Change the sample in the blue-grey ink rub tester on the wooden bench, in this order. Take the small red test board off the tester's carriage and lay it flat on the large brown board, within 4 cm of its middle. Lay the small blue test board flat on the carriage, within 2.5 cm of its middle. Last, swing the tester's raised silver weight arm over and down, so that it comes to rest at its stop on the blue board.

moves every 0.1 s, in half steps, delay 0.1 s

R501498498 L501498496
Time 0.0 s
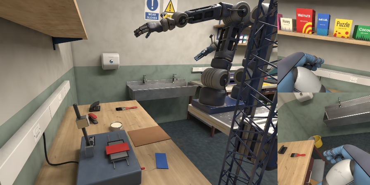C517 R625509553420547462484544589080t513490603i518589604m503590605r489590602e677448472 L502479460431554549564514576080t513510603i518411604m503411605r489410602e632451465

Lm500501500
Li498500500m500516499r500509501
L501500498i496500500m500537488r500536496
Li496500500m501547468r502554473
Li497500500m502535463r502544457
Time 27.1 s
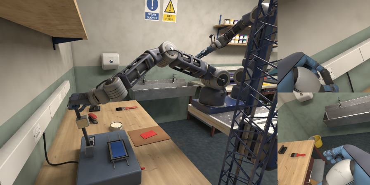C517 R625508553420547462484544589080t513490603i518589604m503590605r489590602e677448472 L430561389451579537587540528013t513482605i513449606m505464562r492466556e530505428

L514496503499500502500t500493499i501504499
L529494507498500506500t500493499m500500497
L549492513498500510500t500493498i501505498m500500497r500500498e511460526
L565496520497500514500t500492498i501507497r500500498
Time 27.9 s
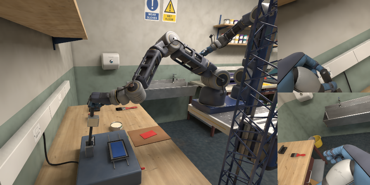C517 R625509553420547462484544589080t513490603i518589604m503590605r489590602e677448472 L449561395441574533581552526006t513477604i514453604m505463556r492466550e535492435

L591544526495502517500t500493499i500504499m500499498
L585554525495502517500t500492499i500505499e487524495
L579562523494500519500t501490498i501505499r500499499e477548489
L572570520494500519500t501489497i501505498m500500499
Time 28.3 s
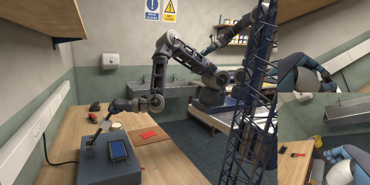C517 R625509553420547462484544589080t513490603i518589604m503590605r489590602e677448472 L468571401432566530573564524006t513478604i514454604m505462554r492465549e535493435

L562576516494502519500r500499499
L553578513495502517500t502486496i501506498r500499499
L543576511496502516500
L534572507496500516500
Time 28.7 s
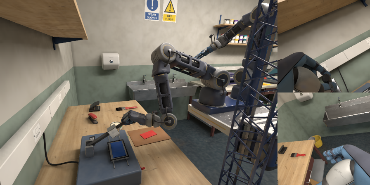C517 R625508553420547462484544589080t513490603i518589604m503590605r489590602e677448472 L481587406423557527563575520006t512477604i514455604m505462553r492464548e528509430

L525564503497500514500e492576467
L519556501496500509500t504487497e502558458
L513544499498500506500e507544460
L510534497500502504500e511532461
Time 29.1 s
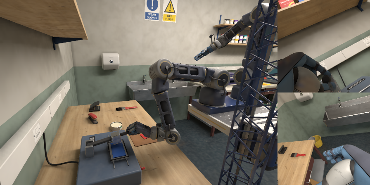C517 R625508553420547462484544589080t513490603i518589604m503590605r489590602e677448472 L486601408417550525554582517006t511476604i514454605m505462553r492463547e526526423

L506526496499502502500e510522470
L506516496500500500500e510514474
L504510495500500500500t506488497i500509497e507504481
Le506500485
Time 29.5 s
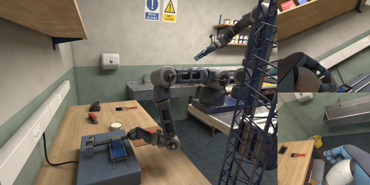C517 R625508553420547462484544589080t513490603i518589604m503590605r489590602e677448472 L487607408415546525551585517006t510476604i515453605m505462553r492463547e528532416

Re500500500 L502502494
L502502494t507488497
hold
hold
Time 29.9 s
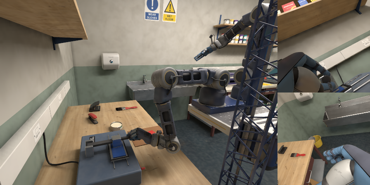C517 R625509553420547462484544588080t513490603i518589604m503590605r489590602e677448472 L487608408414545526550585516006t511475604i514451605m505462553r492463547e529532414

L502502494t506492498i501508497e507494488
Re500500500 L504502495t502497499i500503499e509492482
L506502496t500501500i500499500e509492482
L508502497t499503500i499498500e509494482
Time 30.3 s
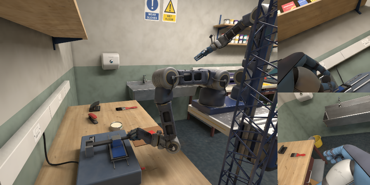C517 R625509553420547462484544589080t513490603i518589604m503590605r489590602e677448472 L487608408414545526550585516006t511475604i514451605m505462553r492463547e530532412

L517502500t500505500i500496500e508496486
L525498503t501517501i500481499m500500502r500502503e509494484
L536492508t502519501i500475498m500501506r500501504e513486477
L544482513t501513500m500502506r500501504e522482468
